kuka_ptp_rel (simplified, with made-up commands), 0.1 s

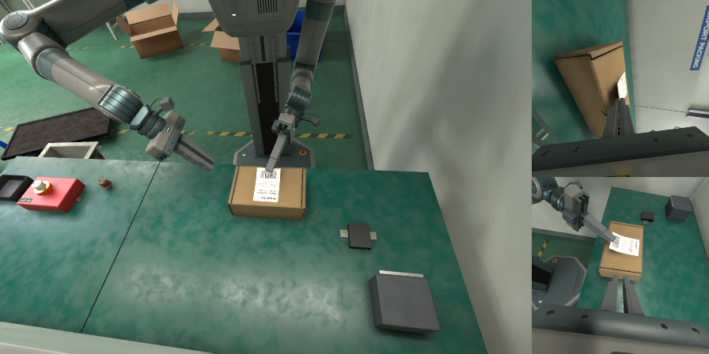R joints 80 52 -98 110 98 -47 -35, 563 -145 977, 5 57 -82, 100 -9 0, 12. L joints -15 -7 -13 125 13 -46 73, 531 30 903, 84 -39 -37, 38 -4 92, 0. Torso joints 808. Base. Camera 1003 78 1521, -58 -8 -81, -2 100 -8

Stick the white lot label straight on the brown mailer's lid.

L: PTP_REL {A1 0.21, A2 -0.05, A3 0.04, A4 -0.03, A5 -0.02, A6 -0.19, A7 0.04}
L: GRIP(13.2)
